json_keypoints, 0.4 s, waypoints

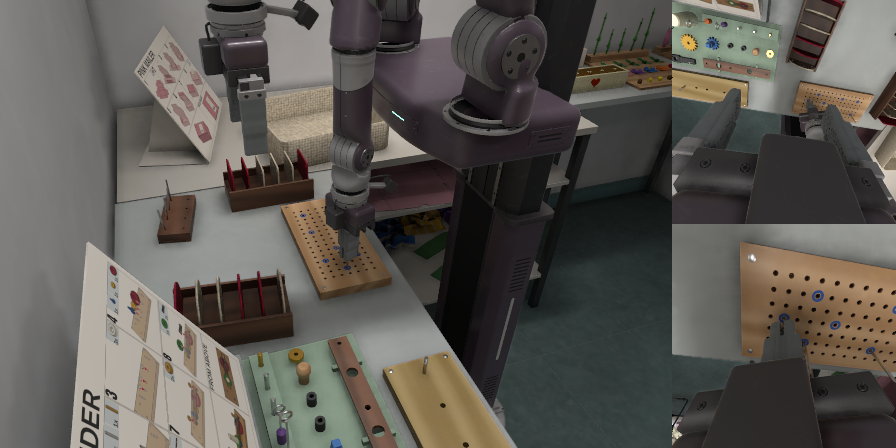R 231 56 61, 1 0 -100, 33 -94 0, 3. L 428 196 420, 0 0 -100, 0 -100 0, 94. Base. Camera 525 837 718, -26 -77 -58, -95 32 1
{"right": {"points": [230.3, 56.0, 181.5, 227.3, 67.0, 61.4, 234.9, 45.4, 61.5]}, "left": {"points": [428.0, 195.7, 540.0, 428.0, 139.0, 419.9, 428.1, 253.0, 420.1]}, "base": [0.0, 0.0, 0.000]}

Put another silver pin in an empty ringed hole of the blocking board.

{"right": {"points": [230.8, 56.5, 176.9, 224.0, 75.7, 56.8, 237.9, 36.1, 57.0]}, "left": {"points": [428.5, 195.9, 540.1, 428.4, 139.2, 420.0, 428.4, 253.2, 420.3]}, "base": [0.1, 0.0, 0.000]}
